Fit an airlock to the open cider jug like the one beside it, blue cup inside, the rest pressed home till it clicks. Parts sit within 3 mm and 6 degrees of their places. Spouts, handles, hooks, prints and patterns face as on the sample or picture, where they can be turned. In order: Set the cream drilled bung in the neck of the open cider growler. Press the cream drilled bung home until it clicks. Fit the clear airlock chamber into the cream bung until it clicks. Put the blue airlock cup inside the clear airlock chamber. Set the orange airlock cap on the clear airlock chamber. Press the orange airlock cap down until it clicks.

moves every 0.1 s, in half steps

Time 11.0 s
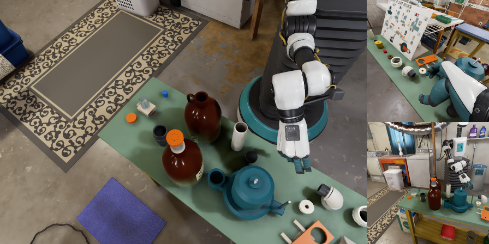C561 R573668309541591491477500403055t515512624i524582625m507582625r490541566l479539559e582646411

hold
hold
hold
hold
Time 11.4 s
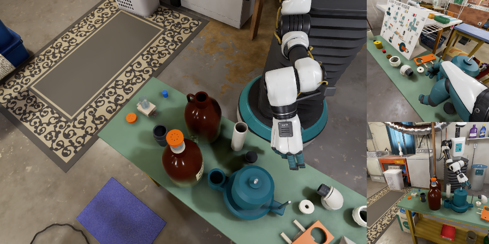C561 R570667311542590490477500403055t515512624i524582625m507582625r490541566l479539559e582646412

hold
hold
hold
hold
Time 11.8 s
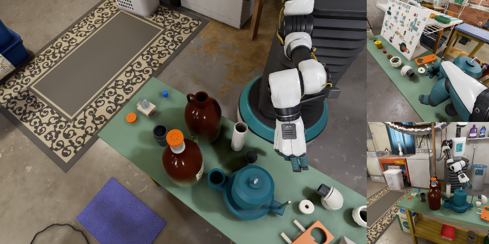C561 R571668310542590490477500403055t515512624i524582625m507582625r490541566l479539559e582646411

hold
hold
R504502500
R504516500e499520498
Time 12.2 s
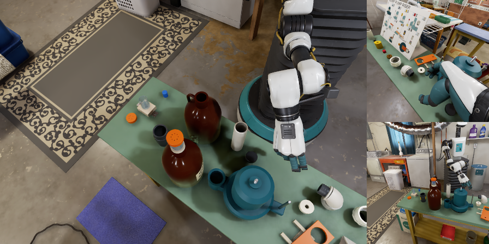C561 R571668310542590490477500403055t515512624i524582625m507582625r490541566l479539559e582646411

R504536503e499540498
R502550504e497552499
R500546500500500500500e499548498
R501538502e498546496
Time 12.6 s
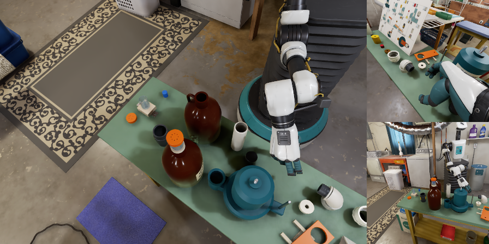C561 R571680310542590491477501403055t515512624i524582625m507582625r490541566l479539559e582655411

R503530501e500546496
R503516501e498542492
R503500501
hold
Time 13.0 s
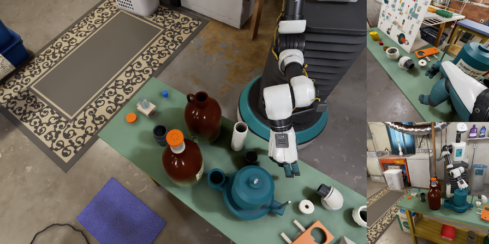C561 R571683310542590490477500403055t515512624i524582625m507582625r490541566l479539559e582664410

hold
hold
hold
R505502478500508500500t500503500i500498500m500498500
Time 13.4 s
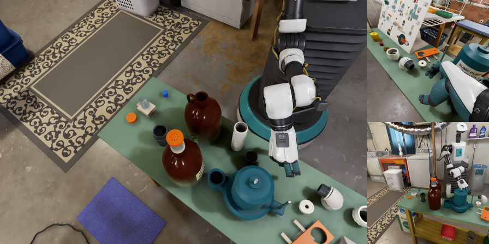C561 R571683310542590490476500403055t515512624i524582625m507582625r490541566l479539559e582663410

R509506451499516503500t501515499i499493500m500493499r500500499l500500499
R516510423499524503500t500507499i500497500m500496499r500499500l499500500
R519514406499532503500t501519497i499490499m500490498r500500498l500500498
R519512411502534504500t499494501i500501500m500501501r500500501l500500501
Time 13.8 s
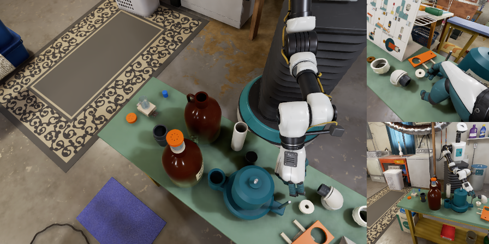C561 R574686292539591483459500409033t516526623i523574625m507574624r490540565l478539558e586655401

R520510421502532504500
R518506436499526503500m500505501
R514504451497520504500
R508502471498514501500
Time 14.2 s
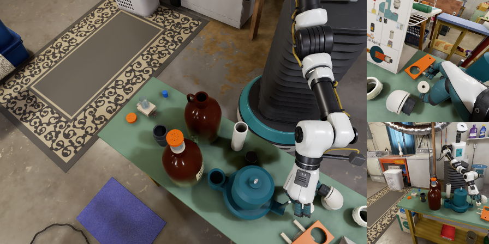C561 R577688279534591477444500417048t514516625i523578625m507578625r490540566l478539560e589641391

R505498488
hold
hold
R502498504
hold
